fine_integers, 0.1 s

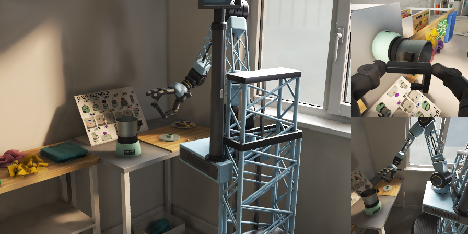R 549 116 240, -1 84 -55, 0 55 84, 68, tips 0 -48 176, 30 95 176, 0 44 178, -30 97 176. Base. Camera -1301 1128 776, 83 -49 -27, -51 -86 0
54938,11576,23979,156,-27536,-14888,6848,0,-4772,17567,3034,9481,17584,0,4406,17803,-3034,9711,17576,0,0,0

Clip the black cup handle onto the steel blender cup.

53905,16409,24933,163,-25048,-18712,5390,0,-4214,17503,3034,9474,17590,0,3451,17697,-3034,9683,17590,-2,1,-1
